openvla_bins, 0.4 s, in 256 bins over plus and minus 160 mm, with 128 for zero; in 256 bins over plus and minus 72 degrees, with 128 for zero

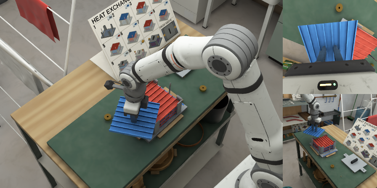R -23 77 1246, 0 60 80, 23 -78 58, 23. Base. Camera 2047, -1 -60 -80

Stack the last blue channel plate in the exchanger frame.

155 95 154 128 145 151 30 128 128 128
